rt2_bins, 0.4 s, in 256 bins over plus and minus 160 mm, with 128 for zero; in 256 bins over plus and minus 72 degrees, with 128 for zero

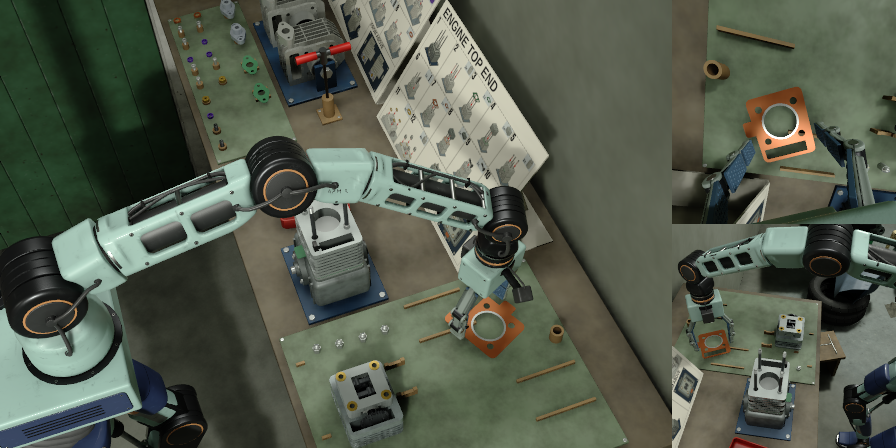R 679 -49 32, -6 4 -100, -89 -45 4, 101. Base. Camera 258 -830 1469, 14 58 -80, 95 -31 -7

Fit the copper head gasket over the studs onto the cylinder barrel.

0 127 129 122 128 128 128 68 128 128 128
